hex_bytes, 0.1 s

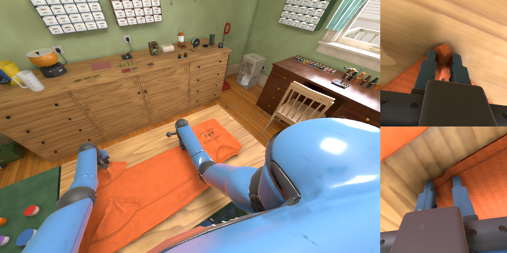R -49 811 535, 0 100 0, 15 0 -99, 27. L -544 809 410, -14 97 18, 77 0 64, 24. Base. Head -29 49. Camera 826, 0 75 66, 100 0 0

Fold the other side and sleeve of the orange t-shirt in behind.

7FE80B8018147F8802CDC80180180080D7F2803CB4800800800800800
